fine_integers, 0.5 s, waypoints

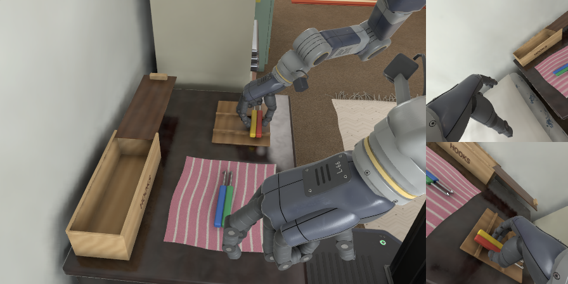R 408 -148 30, 0 0 -100, 100 0 0, 26, tips 15 24 124, 24 65 125, 6 65 125, -10 43 56, -22 42 51. L 383 409 282, -1 1 -100, -100 0 1, 96, tips 15 12 123, 24 -105 124, 6 -106 125, -10 -40 66, -21 -39 60. Base. Camera 443 651 626, 7 -76 -64, -100 -10 0
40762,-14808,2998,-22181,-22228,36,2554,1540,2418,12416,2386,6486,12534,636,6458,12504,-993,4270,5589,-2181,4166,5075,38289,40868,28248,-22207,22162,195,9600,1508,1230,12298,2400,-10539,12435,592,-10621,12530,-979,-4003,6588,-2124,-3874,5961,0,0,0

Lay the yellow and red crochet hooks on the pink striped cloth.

41012,-13836,5034,-22183,-22232,33,1094,1684,3619,12097,2294,5819,12411,599,5912,12296,-1008,4296,5581,-2144,4166,5066,38795,39746,25923,-21799,22585,216,7665,1515,-177,12431,2393,-8898,12527,590,-9272,12530,-983,-4015,6571,-2133,-3904,5931,-4,-2,0
